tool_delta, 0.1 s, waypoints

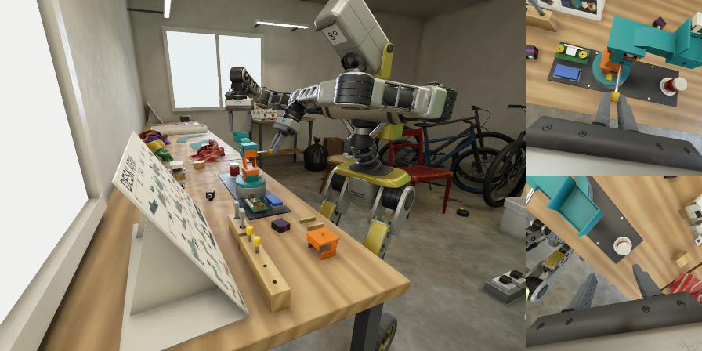R -98 138 1036, 0 100 -1, -99 0 15, 64. L 37 195 883, -49 85 -20, -37 0 93, 13. Base. Camera 352, 0 32 95, 100 1 0

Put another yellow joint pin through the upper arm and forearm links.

R500500500 L509500506500499500487 B500500500
